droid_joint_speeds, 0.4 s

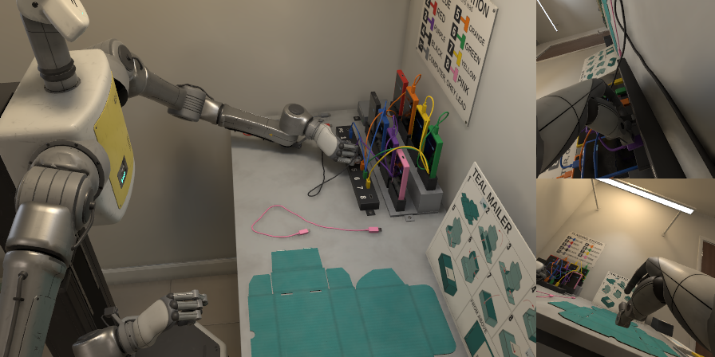R joints -15 69 -69 120 -111 -75 145, 276 -238 99, 84 31 -44, 47 -2 88, 9, tips 17 33 122, 18 68 124, 7 47 81, -11 44 71. L joints 20 42 -31 72 -44 22 13, 736 302 46, 93 2 -38, -5 100 -8, 2, tips 18 -38 122, 19 -63 122, 7 -49 68, -11 -46 60. Torso joints 802. Base. Camera 399 -912 1025, 3 76 -65, 100 -8 -4

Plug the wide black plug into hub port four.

[0.00, 0.00, 0.00, 0.00, 0.00, 0.00, 0.00, 0.91, 0.000, 0.000, 0.000, 0.000, 0.000, 0.000, 0.000, 0.000, 0.000, 0.000, 0.000, 0.000, 0.01, -0.04, 0.02, -0.09, 0.04, 0.11, -0.06, 1.00, -0.003, 0.006, 0.004, -0.003, -0.005, 0.004, 0.000, 0.000, 0.000, 0.000, 0.000, 0.000, 0.001, 0.000, 0.000, 0.000]
